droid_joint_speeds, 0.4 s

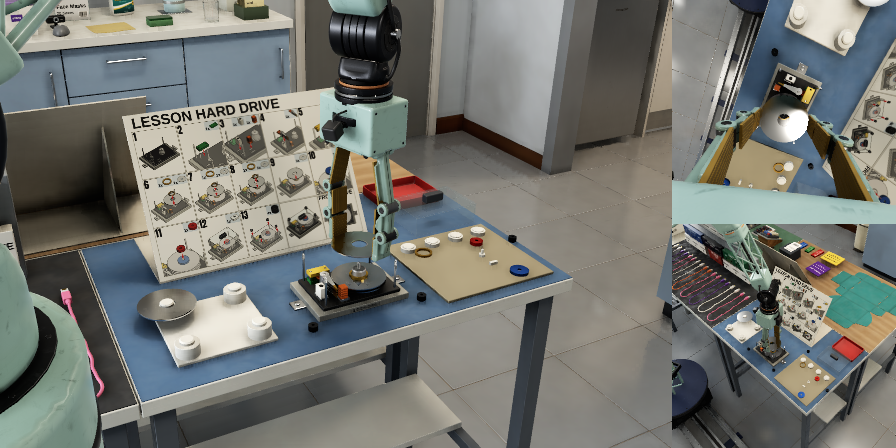R joints -12 53 107 1 21 19, 761 158 103, -1 0 -100, 14 99 0, 92. Torso joints 288. Base. Camera -110 -517 665, 69 57 -44, 64 -77 0

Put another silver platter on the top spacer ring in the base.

[0.00, 0.13, -0.04, 0.00, -0.09, 0.00, 0.54, 0.000, 0.000, 0.000, 0.000]
